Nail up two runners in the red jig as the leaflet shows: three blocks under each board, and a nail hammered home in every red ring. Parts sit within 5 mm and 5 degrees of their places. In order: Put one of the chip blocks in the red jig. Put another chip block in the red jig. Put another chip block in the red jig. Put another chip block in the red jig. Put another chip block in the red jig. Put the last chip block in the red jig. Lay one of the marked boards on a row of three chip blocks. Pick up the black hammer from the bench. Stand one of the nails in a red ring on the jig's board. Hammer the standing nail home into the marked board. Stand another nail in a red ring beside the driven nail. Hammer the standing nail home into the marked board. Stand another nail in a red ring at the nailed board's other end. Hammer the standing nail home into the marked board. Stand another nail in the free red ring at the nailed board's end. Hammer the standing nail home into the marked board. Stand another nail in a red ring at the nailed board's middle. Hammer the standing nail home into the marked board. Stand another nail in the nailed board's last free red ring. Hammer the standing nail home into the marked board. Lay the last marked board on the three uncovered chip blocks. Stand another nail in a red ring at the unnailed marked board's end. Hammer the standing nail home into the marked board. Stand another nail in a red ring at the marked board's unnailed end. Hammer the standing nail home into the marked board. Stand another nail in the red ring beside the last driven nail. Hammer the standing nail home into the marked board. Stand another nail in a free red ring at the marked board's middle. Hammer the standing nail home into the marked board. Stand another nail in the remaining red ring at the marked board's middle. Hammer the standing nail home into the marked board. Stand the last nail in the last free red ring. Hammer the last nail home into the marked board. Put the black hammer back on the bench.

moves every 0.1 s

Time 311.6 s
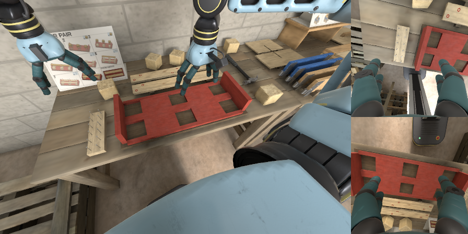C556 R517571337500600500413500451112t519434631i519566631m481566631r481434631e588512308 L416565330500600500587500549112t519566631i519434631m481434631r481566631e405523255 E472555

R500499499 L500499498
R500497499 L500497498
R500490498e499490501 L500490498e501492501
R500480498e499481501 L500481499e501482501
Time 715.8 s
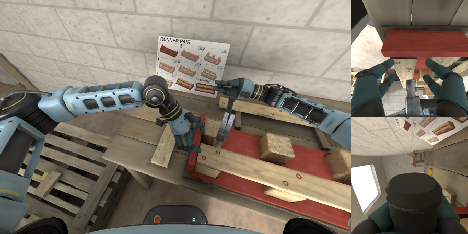C551 R548584369407500537497600491000t519523627i519533641m481517641r481488640e614562277 L517596305555582484529500596059t519538631i519462631m481462631r481538631e412556296 E500550

Ri500440481m500492499
Ri500441482m500492499
Ri500440481m500488498
R497484496494499503500i500441482m500489498
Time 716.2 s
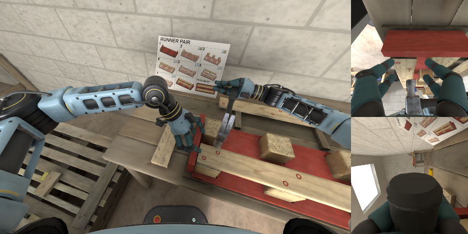C551 R548584369407500537497600493000t519523627i519533641m481518641r481488640e614562277 L517596305555582484529500596059t519538631i519462631m481462631r481538631e412556296 E500550

R495442489489499509500i500440481m500488498
R492431485492499510500i500441482m500487497e512478488
R489504494512500500500i500440481m500488498e496509504
R489589506532502489500i500441482m500488498e473545523
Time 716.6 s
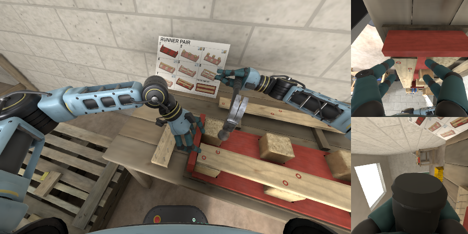C551 R545574367407494536492600498000t519523627i519533641m481509639r481488640e617558275 L517596306555582484529499596059t519538631i519462631m481462631r481538631e413556297 E500550

R492604511530503488500i500440481m500489497e470549525
R497546505512502495500i500441482m500492498e487521510
R502443492481499507500i500440481m500498499e517472488
R506385483464497513500i500441482m500506501e529448477
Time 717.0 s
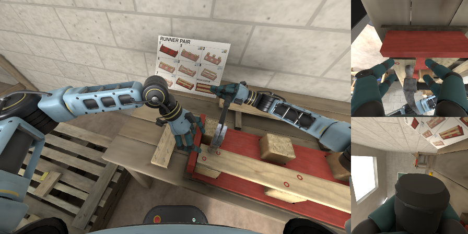C551 R545583368407493536495600506000t519523627i519532641m481508639r481488640e612567277 L517596305555582484529500596059t519538631i519462631m481462631r481538631e412555296 E500550

R503449491485499505500i500440481m500504501e512478492
R496557504516501492500i500457491m500498500e481529516
R493602511527502487500i500454490m500499500e470547526
R495563508517502493500i500452489e481530514
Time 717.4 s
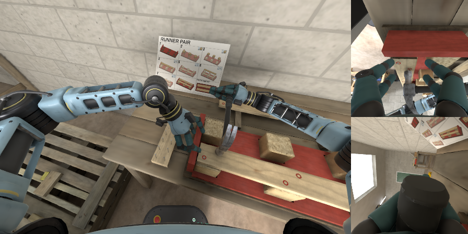C551 R544590369407493536498599513000t519524626i519534641m481510639r481488640e611568279 L517596306555582484529500596059t519538631i519462631m481462631r481538631e413556297 E500550

R501461496488500505500i500447487e511481494
R505384484465498514500i500446486r500501500e529449478
R503428488481499508500i500443484r500502500e518468486
R497538502513501494500i500451489m500494499e486520512
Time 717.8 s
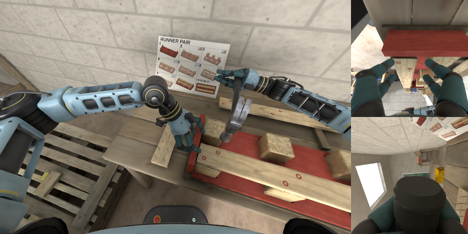C551 R545572367407493536490599496000t519523627i519533641m481513640r481487640e617559275 L517596306555582484529499596059t519538631i519462631m481462631r481538631e413556297 E500550

R494600510528502487500i500458492m500493499e470546525
R495577510i500456492m500498500r500501500e476537517
R500482498494501502500i500452490e507491495
R504391485467498512500i500450489e529450478
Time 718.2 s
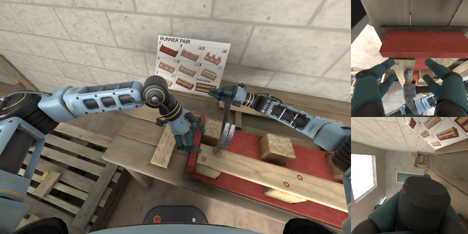C551 R544589369407493536496600508000t519525626i519536641m481511640r481487640e610569278 L517597305555582483529500596059t519538631i519462631m481462631r481538631e412555295 E500550

R504411486476499510500i500446487r500501500e523460482
R498517499507501497500i500448488r500501500e492511508
R494594510526503488500i500460494m500494499e472545523
R495586511524502489500i500458493m500497499e473542522
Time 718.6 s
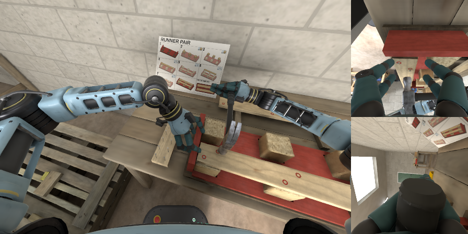C551 R545591370407493536498599514000t519525626i519536641m481511640r481487640e612566279 L517596306555582484529500596059t519538631i519462631m481462631r481538631e413556297 E500550

R499502501500501500500i500454491m500499500e500501500
R504405488472498511500i500451490e525456482
R504398485471499512500i500448489r500501500e526454481
R499493497500501500500i500446487r500501500e500499501
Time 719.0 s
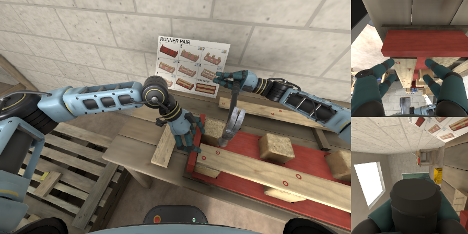C551 R546571367407493536490599494000t519524626i519534641m481516641r481487640e616560275 L517596305555582484529500596059t519538631i519462631m481462631r481538631e412556297 E500550

R494584508524503489500i500459493m500490498e474541522
R495594511526502488500i500457493e471545524
R498525504507501497500i500453491m500499500e492512506
R503424490477499509500i500451490e521466486
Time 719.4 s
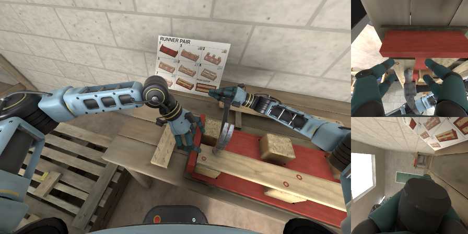C551 R544592369407493536498599513000t519525626i519536641m481510640r481487640e609569279 L517597305555582483529500596059t519538631i519462631m481462631r481538631e412555295 E500550

R505390483468498513500i500446488r500501500e528452479
R501470493493500503500i500444487e506489497
R495571507520502491500i500455491m500491498e476534521
R493599512527502488500i500453491m500494499e469546526
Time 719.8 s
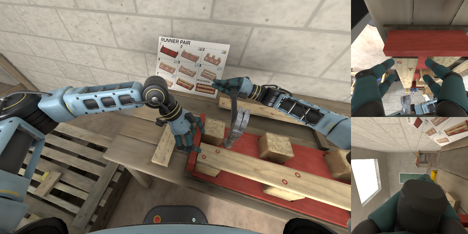C551 R545587370407493536497599511000t519524626i519535641m481511640r481487640e614564278 L517596306555582484529499596059t519538631i519462631m481462631r481538631e413556298 E500550

R496546507512502494500i500449489m500498499e486522511
R501442493482500506500i500447488e518473487
R505384483466498513500i500445487m500501500r500501500e530447478
R502448490487499505500i500441484r500502500e512478492
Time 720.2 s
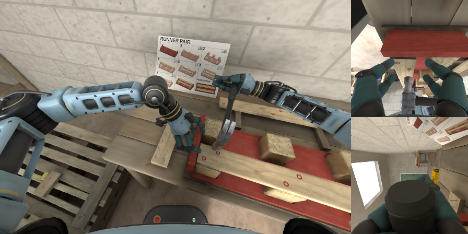C551 R546572368407493536491599495000t519524627i519534641m481517640r481487640e615561276 L517596305555582484529500596059t519538631i519462631m481462631r481538631e412555296 E500550

R496557504517501493500i500450488m500491499r500501500e480529516
R493602512528502488500i500447487m500494499e468548526
R496565508517502493500i500445485m500498500e480531515
R501462496488500505500i500443484e512481492
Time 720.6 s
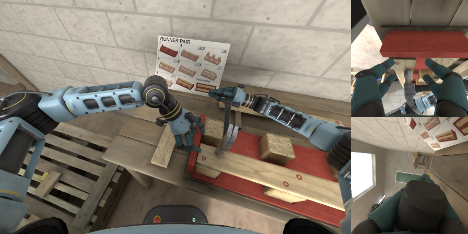C551 R544595370407493536499599515000t519524627i519534641m481510640r481486640e608570279 L517597305555582483529500596059t519538631i519462631m481462631r481538631e412556295 E500550

R505385484465498513500i500441483m500501500r500501500e531447476
R503428489481499508500e518468487
R496538502513502495500i500454490m500493499e486521511
R493601511528503487500i500458492m500495499e469547526
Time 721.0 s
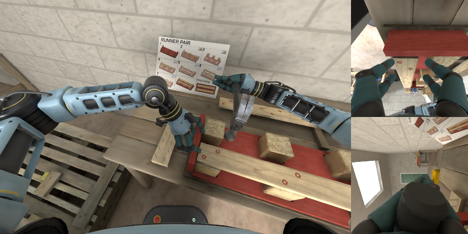C551 R545583370407493536495600506000t519524627i519534641m481512640r481486640e615562278 L517596306555582484529499596059t519538631i519462631m481462631r481538631e413556298 E500550

R495578510i500455491m500497500
R501482499494500502500i500452490m500499500
R505391486467498513500i500448488r500501500
R504411487476499510500i500447487e523460484
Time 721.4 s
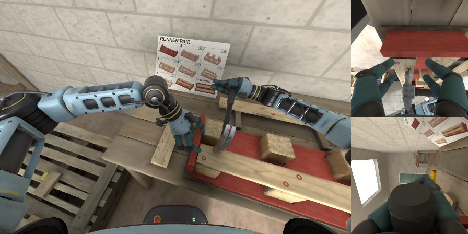C551 R546576369407493536492600498000t519523627i519533641m481520641r481487640e613564277 L517596305555582484529500596059t519538631i519462631m481462631r481538631e412555296 E500550

R497517499507501497500i500448488m500498500r500501500e492511508
R493594509526503488500i500461494m500494499e471543524
R494588511524502490500i500457492m500497499
R499527502503502497500i500455492m500501500
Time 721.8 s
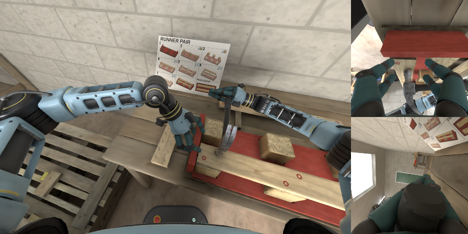C551 R545596371407493536499599517000t519525626i519536641m481512640r481486640e608569280 L517597305555582484529500596059t519538631i519462631m481462631r481538631e412556296 E500550

R504473489478500502500i500450490m500498500
R507455484471500503500i500447489r500502500
R505465489479500503500i500445487r500502500
R502484496489500502500i500443485
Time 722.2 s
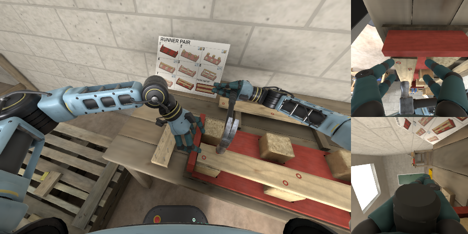C551 R547585368407500537496600492000t519524626i519535641m481517641r481487640e614562277 L517596306555582484529500596059t519538631i519462631m481462631r481538631e412556297 E500550

R499495500i500441484m500491498
R499498500i500440482m500491498
Ri500440482m500489498
R499471496493499504500i500439481m500490498
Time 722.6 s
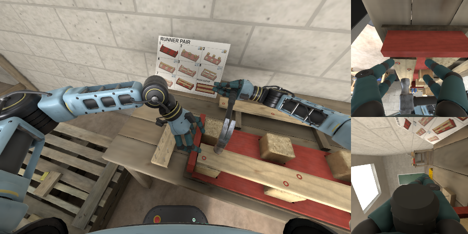C551 R547585368407499537496600492000t519523627i519533641m481515640r481488640e615562276 L517596305555582484529500596059t519538631i519462631m481462631r481538631e412556296 E500550

R500425494488499512500i500440482m500489498e509477492
R498444498498499510500i500440481e503489499
R493533507521501498500m500489498e483524516
R491603512534503488500e465552531
